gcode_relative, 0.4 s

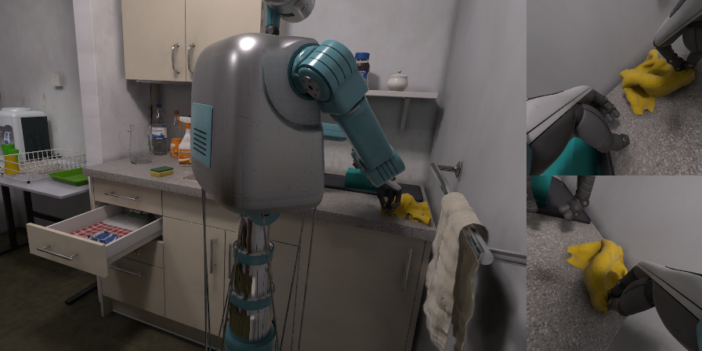R 514 -31 325, 3 -1 -100, 89 -46 4, 0, tips 13 41 124, 21 47 125, 4 49 125. L 622 113 366, 2 -2 -100, -69 72 -3, 36, tips 15 -21 125, 21 -73 126, 4 -72 126. Base. Camera -396 -807 706, 44 86 -25, 89 -45 5

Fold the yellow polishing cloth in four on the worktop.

T1 G91 G1 X-31.5 Y0.6 Z1.7 A0.1 B0.4 C4.0 S0.0
